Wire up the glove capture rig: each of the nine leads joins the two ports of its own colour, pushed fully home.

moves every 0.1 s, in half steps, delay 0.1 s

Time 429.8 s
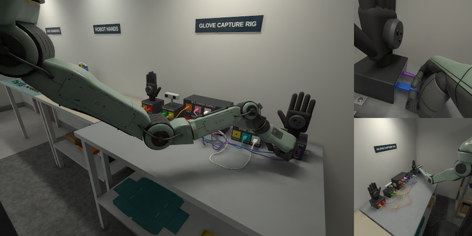C524 R609609408533590529576493435000t522541629i525567631m508552590r486549580e483571384

Rt501510495i501491494m500500498r500500499
Rt502518490i503484489m500499496r500500496
Rt502514493i503487493
Rt501511495i502490495m500500496r500500496
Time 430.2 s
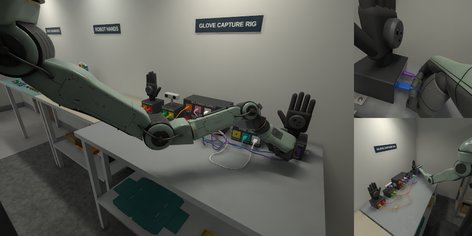C524 R609609408532590528576493435000t522544628i525564630m508552587r486549577e483571384

Rt501513494i502488494m500500496r500500497
R500496500t502514493i503488493m500500496r500500497
Rt502515492i502485491m500500496r500501497
R504496504t502518490i502483489m500500496r500501497
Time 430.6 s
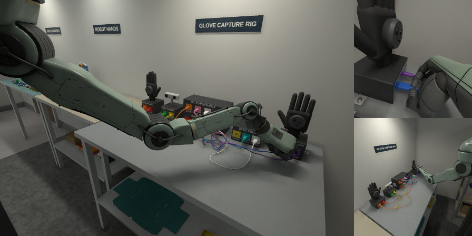C524 R609609408533590529575493435000t522545628i525564630m508552582r486549573e483571384

R504498507500500500500t503519489i504482488m500500496r500501497
R506496513500502500500t503521487i504480486m500500497r500501497
R510496518500504500500t504524485i505478484m500501497r500501497
R510494520t505525485i505477484r500501498
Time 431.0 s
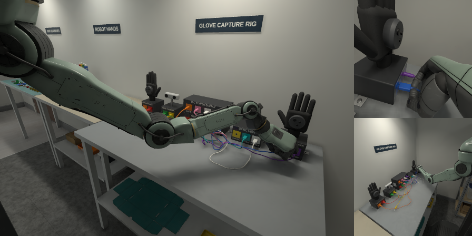C524 R610609408533590528574493433000t521545628i525563630m508552578r486550569e484570384

R510494520m500502499r500501498
R509494522i505477484m500501499
hold
R509494522
hold
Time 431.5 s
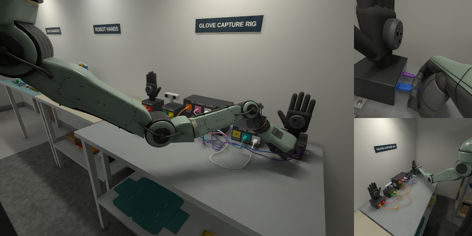C524 R610609408533590527573494432000t520546628i525564630m508554576r486551567e484569385

Rt506523486i505477484
R507494520t505517490i504484489m500500503r500499503
R506494519t503505497i501497496m500499507r500498506
R504496513t502496501i499507500m500499512r500496509
R504496507t502494502i499508501r500497508
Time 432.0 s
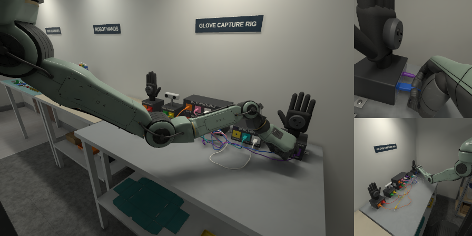C524 R610609408533590528574494433000t520546627i525565630m508553580r486550571e484569385

R503496503t503493502i499507501r500499507
R500498500i499505501m499500503r500501504
R499500496t503497501i500502500
R500502494500502500500t501499501i500499500
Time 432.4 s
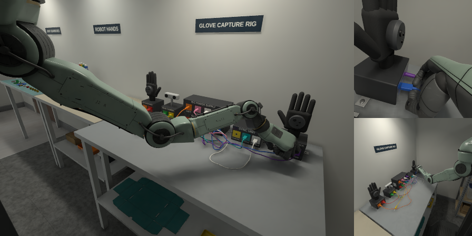C524 R610609409533590528574493433005t523539629i524574631m508552589r486548579e484570385

Rt500501500
Rt499503499i500498500
hold
R497498500t499503499
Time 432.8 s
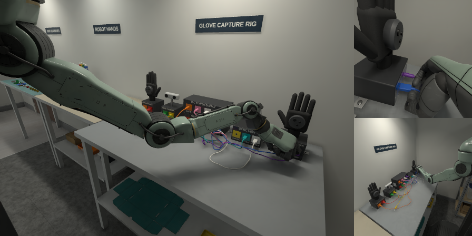C524 R610609408534590528574493433005t523539629i524573631m508552589r486548580e484570385

R493488498t500503499
R490480495t500503499
R489476491
R491478490t500501500
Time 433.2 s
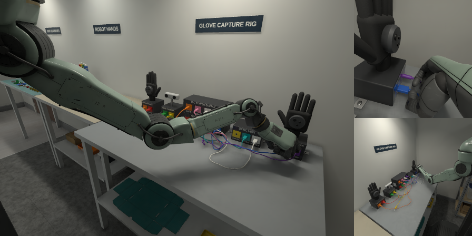C524 R609606407534590528573493433002t522542628i524572631m508552589r486548580e483571384

R495486494t500499500
hold
hold
R497494497
R492486497
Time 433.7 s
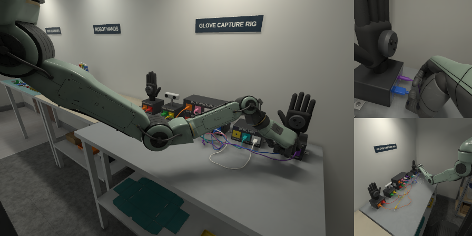C524 R608604406534590528573493433002t522541628i524572631m508552589r486548580e482572383

R477478502500498500500
R460476512500496500500
R435478529499496501500
R414478542499494501500
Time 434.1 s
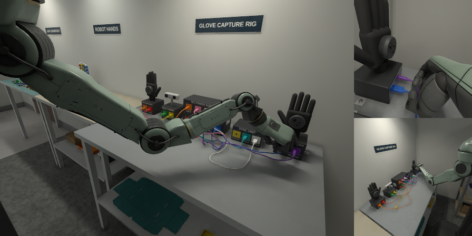C524 R603599406533590528574493434002t522541628i524572631m508552589r486548580e479575383

R398482554500492500500
R389488562501492501500
R385492566500490503500
R383494567500486503500
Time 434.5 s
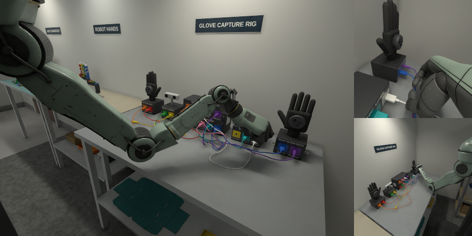C524 R581595417532590530578493437002t522541628i524572631m508552589r486548580e466586386

R383496567500480503500
R383496565498476504500
R383498565498474504500
R385502566500472503500
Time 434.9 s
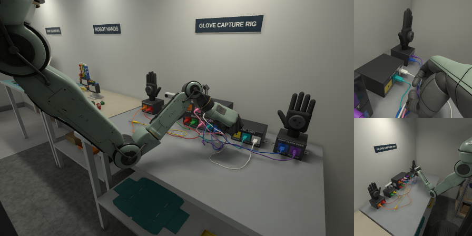C524 R555594432527590533585493448002t522541628i524572631m508552589r486548580e451594388

R383502567500470503500
R385502566498470504500
R385502566498470504500
R385502566500470503500
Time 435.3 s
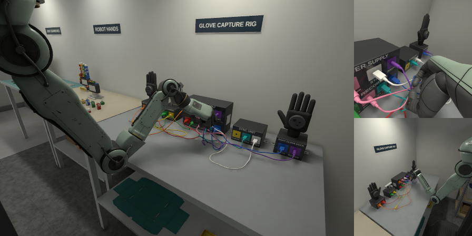C524 R530594446519591537594493467002t522541628i524572631m508552589r486548580e438600388

R383500567500470503500
R383500567500468503500
R385504566498464504500
R386506565498458504500
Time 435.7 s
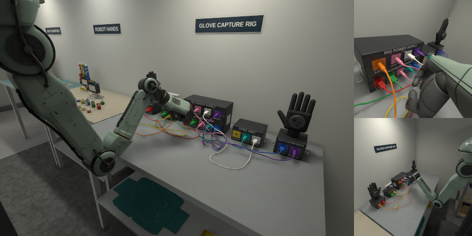C524 R504594461510591539599494489002t522541628i524572631m508552589r486548580e428602387

R389510565497446503500
R392516565497434503500
R393520564497422503500
R395524562497412503500
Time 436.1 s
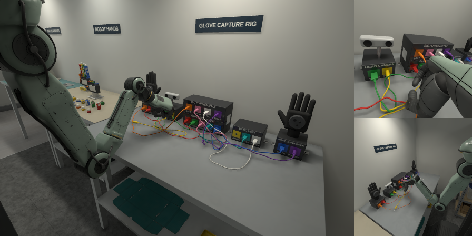C524 R479596474494593537596495528002t522541628i524572631m508552589r486548580e422604386

R399526561496412501500
R405526559496416501500
R422528548499432501500
R441526537500450503500
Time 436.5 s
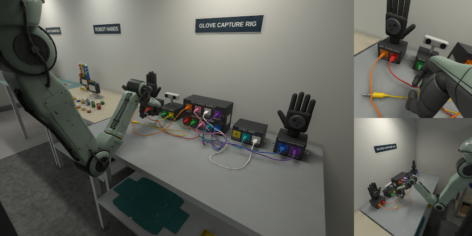C524 R455602487474594522560498580002t522541628i524572631m508552589r486548580e423603388

R465522521500468503500
R484516512500484500500
hold
R499502501
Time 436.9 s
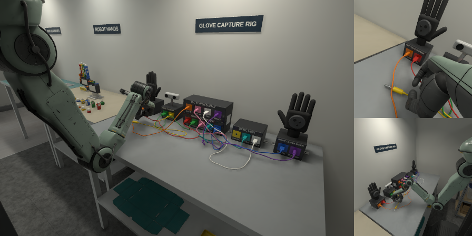C524 R447607492469594513537499593002t522541628i524572631m508552589r486548580e424602391

R500502500501500501500
hold
R500500500
R499500501t500498500i500501499
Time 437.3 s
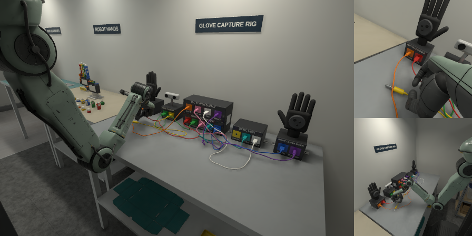C524 R446607492469594514537499593002t522541628i524572631m508552589r486548580e424602391

R490506504t500494500i499505499
R481514506t500493500i499506499
R475522509i499505500
R471528510
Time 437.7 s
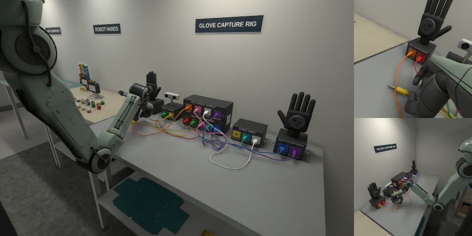C524 R444609493469594514537499593010t522535628i523577630m508552589r486548580e423603390

R481528506
R491524502
R496520501
R496518501
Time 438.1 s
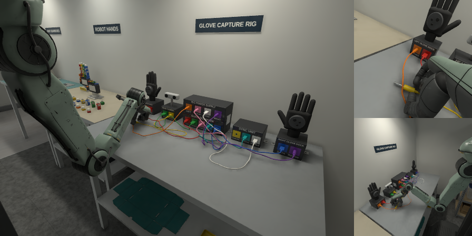C524 R440615494469594514537499593012t522534628i523578630m507552589r486548580e420604388

R493510504
R491504502
R494502503
hold
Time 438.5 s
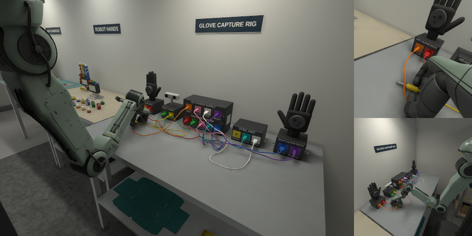C524 R439617495469594514537499593012t522534628i523578630m507552589r486548580e419604387

hold
Rt500501500i500499500
Rt500505500i500495500
hold
Ri500495500
Ri501495500
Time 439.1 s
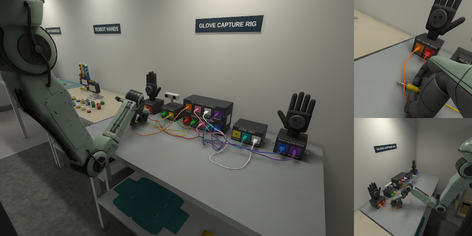C524 R438617495469594514537499593008t522537628i524575630m507552589r486548580e419604387

Ri501495500
Rt500502500i501495500
Rt500502500i500495500
Rt500503501i499500500
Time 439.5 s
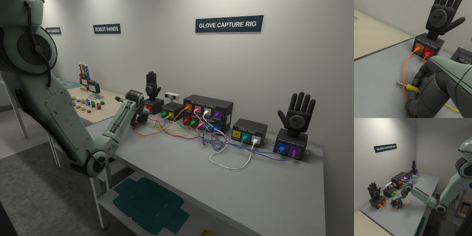C524 R438617495469594514537499593003t522539628i525570631m507552589r486548580e419604387

Rt500502499i500497498
Rt501507497i502492496m500500497r500500497
R500502500t501511494i502488493m501500496r500500496
Rt501512494i502488493
